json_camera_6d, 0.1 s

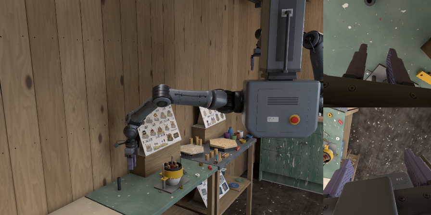R 622 -246 1692, 2 98 18, 99 0 -15, 94. L -175 347 1598, 3 98 18, 24 -19 95, 36. Base. Camera 774, -2 -98 -18
{"right": {"position": [0.622, -0.246, 1.692], "rotation": [0.148, -0.184, 0.972, 0.989, 0.005, -0.149], "gripper": 0.094}, "left": {"position": [-0.175, 0.347, 1.598], "rotation": [-0.971, -0.015, 0.237, 0.236, -0.185, 0.954], "gripper": 0.036}, "base": [0.000, 0.000, 0.000]}

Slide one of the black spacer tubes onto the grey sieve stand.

{"right": {"position": [0.622, -0.246, 1.692], "rotation": [0.148, -0.184, 0.972, 0.989, 0.005, -0.149], "gripper": 0.094}, "left": {"position": [-0.222, 0.370, 1.596], "rotation": [-0.985, -0.006, 0.171, 0.169, -0.186, 0.968], "gripper": 0.036}, "base": [0.000, 0.000, 0.000]}
